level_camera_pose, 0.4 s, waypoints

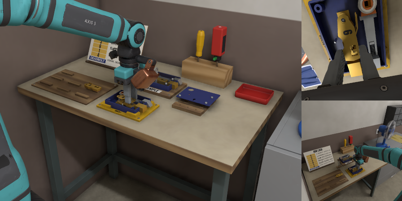R -67 541 1025, 1 100 1, 55 -1 84, 25. Camera 582, 0 47 88, 100 0 0
R483635506501600501555499584025

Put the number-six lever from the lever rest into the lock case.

R483637506501600501555499584022
